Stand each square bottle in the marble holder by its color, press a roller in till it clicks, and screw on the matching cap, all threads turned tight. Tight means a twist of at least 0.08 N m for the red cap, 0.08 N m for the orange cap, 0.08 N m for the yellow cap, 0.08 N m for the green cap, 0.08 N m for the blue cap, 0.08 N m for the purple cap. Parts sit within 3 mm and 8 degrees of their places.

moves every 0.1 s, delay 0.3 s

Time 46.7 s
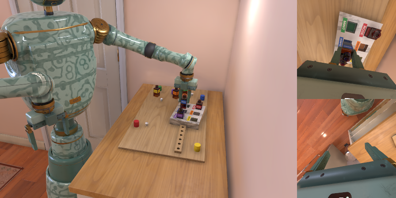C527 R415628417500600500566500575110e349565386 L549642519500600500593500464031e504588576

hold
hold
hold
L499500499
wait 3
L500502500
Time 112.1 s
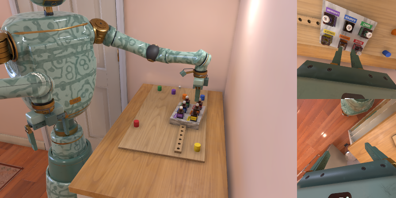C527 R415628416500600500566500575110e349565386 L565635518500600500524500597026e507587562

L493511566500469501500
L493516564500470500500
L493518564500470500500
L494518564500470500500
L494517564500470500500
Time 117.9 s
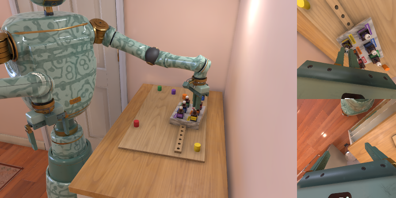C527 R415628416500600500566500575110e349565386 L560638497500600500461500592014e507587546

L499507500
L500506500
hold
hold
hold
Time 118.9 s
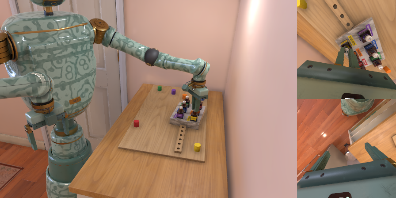C527 R415628417501600500566500575110e349565386 L560641497500600500460501592014e506589547

hold
L500507501
L500500501
L500497501
L499495501
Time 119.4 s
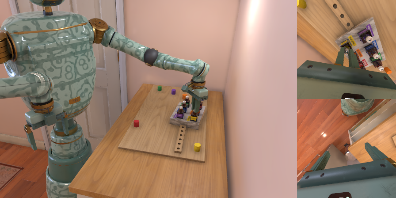C527 R414628417501600500566500575110e349565386 L559642497501600500460501592014e506589546

L499494501
hold
hold
L500500500
hold
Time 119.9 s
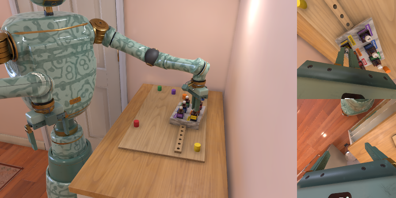C527 R415628417500600500566500575110e349565386 L559641498500600500460500592014e506589547

hold
L499502500
L500505500500500500511
L500505501
hold
hold
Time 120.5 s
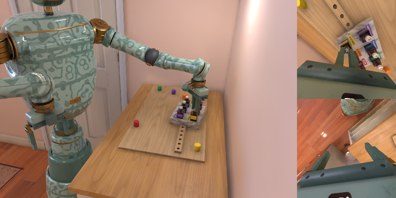C527 R415628417500600500566500575110e349565386 L559641498500600500460500592014e506589547

hold
L500494500
L499486500500500500503
L487479500500502500500
L471476499500506500507
L454481499500510500500
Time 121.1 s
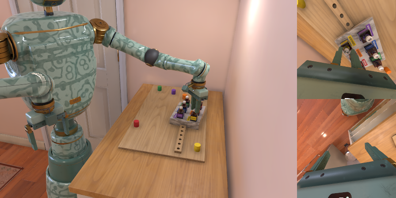C527 R415628417500600500566500575110e349565386 L560642498500600500460500592025e506589547

L440489498500514501505
L433501498500517501500e493511527
L433512499501518501500e490515521
L434520498501519502500
L435523498500519502500
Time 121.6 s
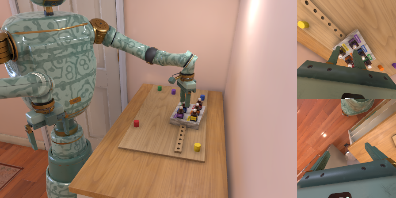C527 R415628417500600500566500575110e349565386 L542632497501600500473501596040e506590559

L435525498500519501500
L436525499500518501500e485522503
L440525499500515501500e483523499
L448523499500511501500e483522498
L466518499500507501500
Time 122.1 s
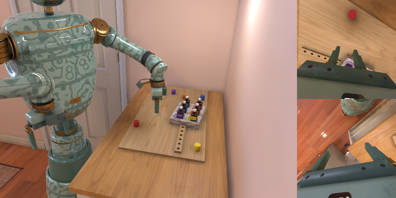C527 R415628417500600500566500575110e349565386 L508642495501600500506500600040e500599566

L483513499
L494507500
hold
hold
hold
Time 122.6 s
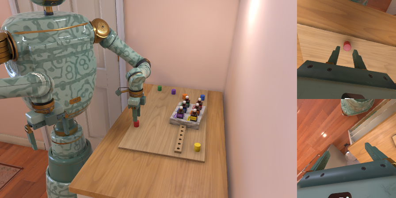C527 R415628417500600500566500575110e349565386 L486652494500600500524500597040e493608566

L500509501
L500517502500501500500
L500517502
L500511501
L500506501
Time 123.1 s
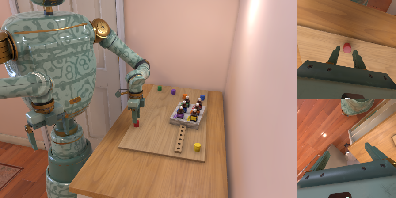C527 R415628416500600500566500575110e349565386 L486656495500600500524500597040e492609566

hold
hold
L499500500500500500483
hold
hold
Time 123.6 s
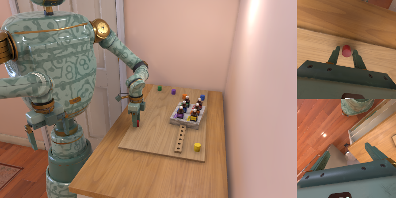C527 R415628416500600500566500575110e349565386 L486660495500600500525500597040e489611567

hold
L500500500500500500496
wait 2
L509483503500495500500
L520468508500489500500
L536465514500484500500
L548470518500482500500e516474516
L554473520500481500500e513476516
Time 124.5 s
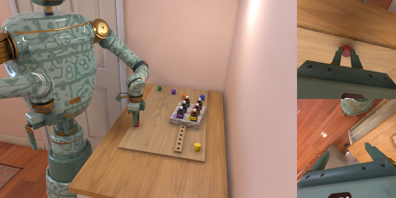C527 R415628416500600500566500575110e349565386 L487658495500600500522500598026e491610567

L555473520500480500500e512475515
L555473520500480500500e511476512
L555473520501481499500e510477508
L554474521501481499500e509480504
L555476521500480499500
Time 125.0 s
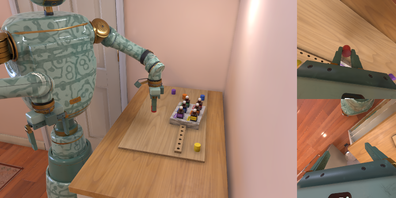C527 R415628417500600500566500575110e349565386 L511642505499600500490500599026e499596576

L557484521500480499500
L559493522500481499500
L560500523500481499500
L559504522500481499500
L552508519501483498500
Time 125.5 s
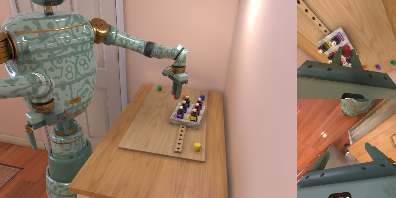C527 R415628417500600500566500575110e349565386 L540629516499600500455500589026e504586577

L543510515501485498500
L525511509501490498500
L510509504
L502506501501499499500
hold
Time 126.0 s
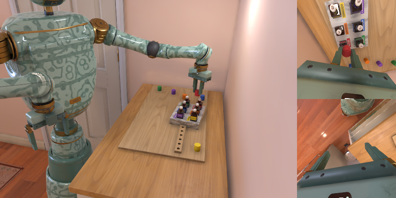C527 R415628417500600500566500575110e349565386 L569632527499600499429500570026e508583565

hold
L499500500
hold
hold
L499505500
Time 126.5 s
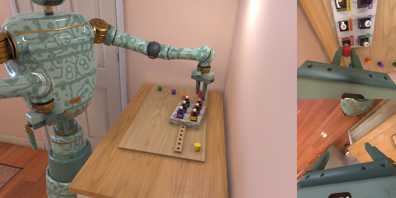C527 R415628416500600500566500575110e349565386 L572634528500600500426500567026e508583563

L499510499500496500500
L500512499500478500500
L500510499500458499500
L500507499500448499500
L500504500500449499500
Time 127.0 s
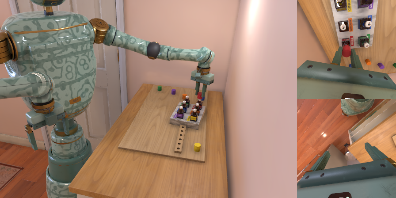C527 R415628417500600500566500575110e349565386 L571636528500600500424500566026e508584562

L500501500500467499500
L499500501500488500500
hold
L500500500500500500500
hold
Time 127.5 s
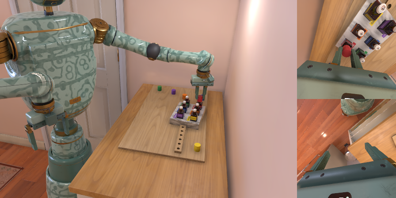C527 R415628417500600500566500575110e349565386 L571640527500600500400500494026e508585562

hold
L499502500500525500507
L499505501500549500500
L500504500500560501500
L500502501500560501500
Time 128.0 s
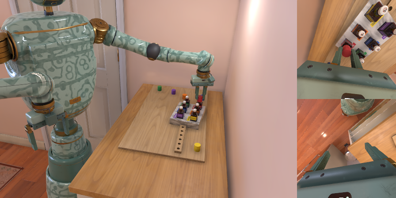C527 R415628416500600500566500575110e349565386 L571640527500600500400500493026e508585562

L500502500500561501500
L500502501500561501500
L500502500500561500500
L500502500500561500500
L500502500500560501500
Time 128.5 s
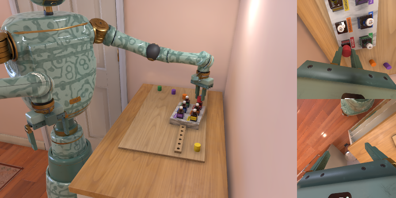C527 R415628417500600500566500575110e349565386 L571641527500600500450500587026e507586561

L500502500500561501500
L500502500500561500500
L500502500499561500500
L500502500499560501500
L500502500500561501500
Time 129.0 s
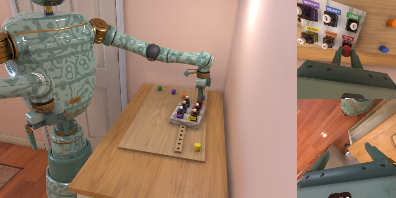C527 R415628417500600500566500575110e349565386 L571641527500600500546500589026e507586561

L500502500500561500500
L500502500500561500500
L500502500500560500500
L500502500500561501500
L500502500500561501500
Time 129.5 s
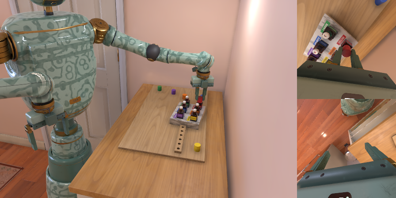C527 R415628416500600500566500575110e349565386 L572641527500600500600500498026e507587561

L500502499500561500500
L499502499500561500500
L499502500500560500500
L500502500500561501500
L500502500500561501500
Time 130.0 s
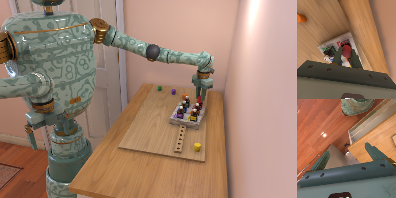C527 R415628416500600500566500575110e349565386 L572641527500600500543500410026e507587560

L499502500500560501500
L499502500499556500500
L499502500499536500500
L500502500500514501500
hold
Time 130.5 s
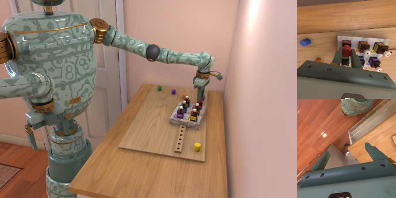C527 R415628417500600500566500575110e349565386 L572642527500600500431500428026e507587560

hold
L499502500500499500510
hold
L500500500500496500500
L500498500500477499500
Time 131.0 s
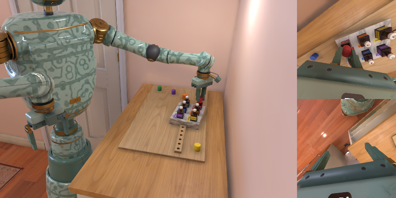C527 R415628416500600500566500575110e349565386 L572642527500600500417500445026e507587560

L499497501500457499500
L499498501500447500500
L500499500500444500500
L500500500500443499500
L500500500500444499500
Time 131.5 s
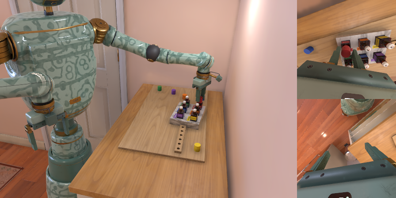C527 R415628416500600500566500575110e349565386 L571642527500600500446500416036e507587560

L500499501500444500500
L500499500500445500500
L499500500500444500500
L499500500500444500500e501498502
L500499501501443500500
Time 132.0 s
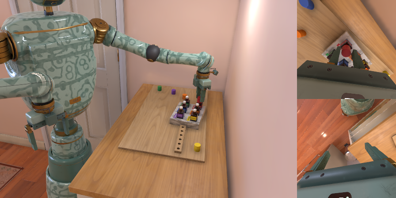C527 R415628417500600500566500575110e349565386 L572642527500600500535500406036e507587560

L500499500501444499500
L499500500500444499500
L499500500500444500500
L499500501500444500500
L500499500500444500500
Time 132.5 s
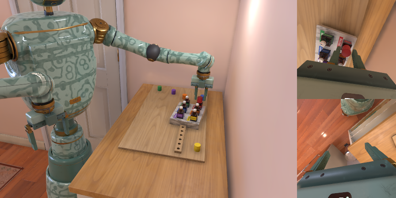C527 R415628417500600500566500575110e349565386 L572642527500600500598500482036e507587560

L500499500500445500500
L499499500500444499500
L499500500500444499500
L500500501500444500500
L500499500500444500500
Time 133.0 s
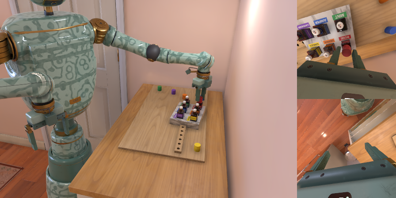C527 R415628417500600500566500575110e349565386 L572642527500600500567500574036e507587560

L500499500500448500487
L499500500500467499500
L499500500500488499500
L500500501500498500500
L500500501500504500500
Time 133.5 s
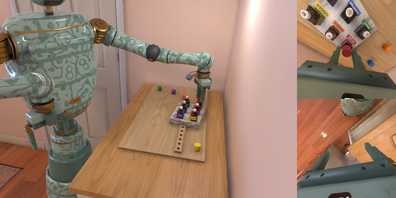C527 R415628416500600500566500575110e349565386 L572642527500600500473500596036e507587560

L500500500500524500496
L500501500500547501500
L499501500500558501500
L499501500500560501500
L499501500500560500500
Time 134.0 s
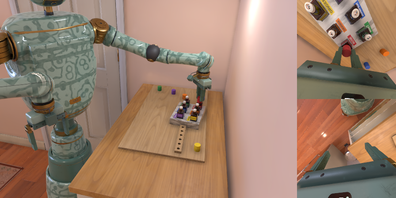C527 R415628416500600500566500575110e349565386 L572642527501600500476500597026e507587561

L499501500500560500500
L500501500500561501500
L500501500500561501500
L499501500500561500500
L499501500500560500500
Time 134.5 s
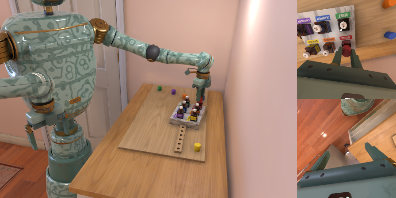C527 R415628417500600500566500575110e349565386 L571642527501600500574500567026e507587561

L500501500500560501500
L500501500500561501500
L499501500500560500500
L499501500500560500500
L500501500500560501500
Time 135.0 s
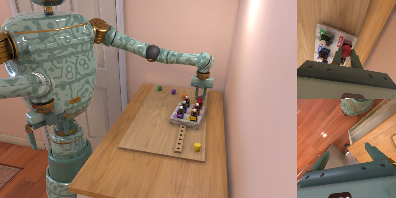C527 R415628417500600500566500575110e349565386 L572642527500600500593500464026e507587560

L500501500500561501500
L499501500500560501500
L499501501500561500500
L500501501499560501500
L500501500500556501500
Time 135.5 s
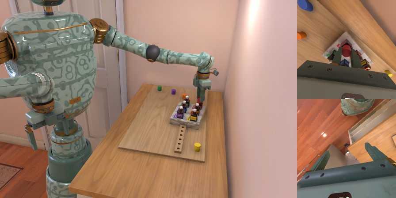C527 R415628417500600500566500575110e349565386 L572642527500600500511500401026e507587560

L500501500500536500500
L499500500500515500500
hold
hold
L500500500500506500500
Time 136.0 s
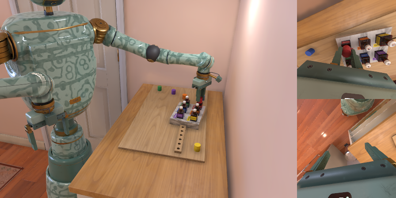C527 R415628416500600500566500575110e349565386 L572642527500600500425500434026e507587560

L500500500500511500500
L500500500500508500500
hold
L499500501500501500500
hold
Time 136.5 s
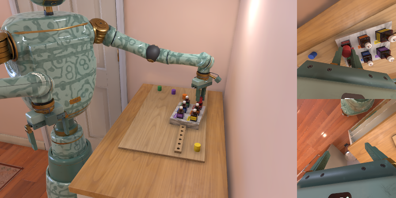C527 R415628417500600500566500575110e349565386 L572642527500600500419500442026e507587560

hold
L499500500500501500510
hold
hold
hold
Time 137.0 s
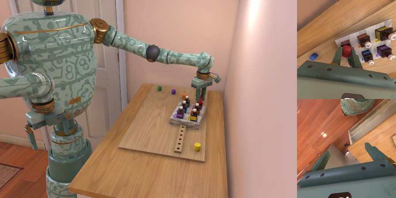C527 R415628416500600500566500575110e349565386 L572642527500600500417500444026e507588560

L500498500
L500489500
L499479502500496500500e503491508
L497474512500478500500
L494477523500459500503
L490488533500449500500
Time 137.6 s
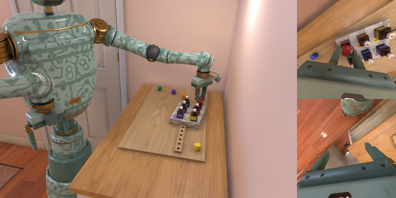C527 R415628416500600500566500575110e349565386 L571638527500600500418500443036e507586561

L489499539500445500500
L488510540500444500500
L489516538500445500500
L489519537500445500500
L489520537500445500500
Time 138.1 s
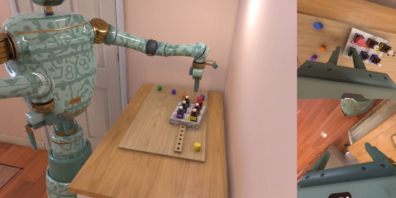C527 R415628417500600500566500575110e349565386 L567633542500600500482500402039e505584576

L489520537500445500500
L489520537500445500500
L490521535500446500500
L491521532500449500500
L493517522500462500500
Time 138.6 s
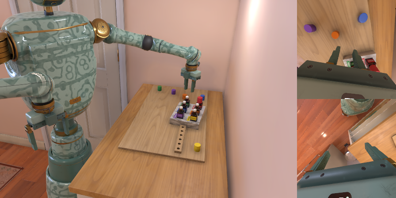C527 R415628417500600500566500575110e349565386 L561644561500600500573500432039e498580593

L496512510500478500500
L499506503501491500500
hold
L500499500500500500500
hold
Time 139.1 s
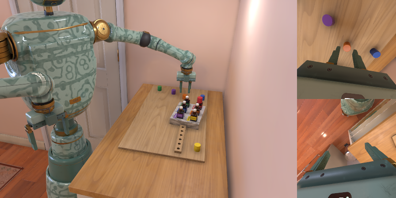C527 R415628417500600500566500575110e349565386 L558653572500600500600500493039e495577601

L500501500
L500509500
L501517501
L500517501
L500512500
